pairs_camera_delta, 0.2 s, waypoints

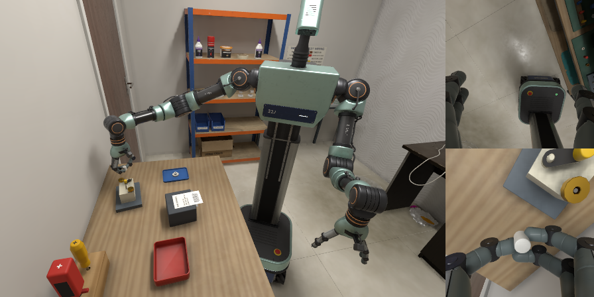R -468 102 1033, -5 86 51, -54 41 -73, 0, tips 0 -10 128, 12 13 132, -12 -1 127. L 385 337 715, -5 85 52, -96 -18 21, 126, tips 0 75 145, 12 -74 147, -12 -74 147. Base. Camera 724, 5 -85 -52

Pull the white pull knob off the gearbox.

R: position x=-8 y=+24 z=+33 rotation rx=+0.1 ry=-0.1 rz=+0.1 thumb thumb_x=+0 thumb_y=+9 thumb_z=-5 index index_x=+0 index_y=-16 index_z=-9 middle middle_x=+0 middle_y=-2 middle_z=-1 | L: position x=+0 y=+0 z=+0 | base forward=+0 left=+0 turn_left=+0.0
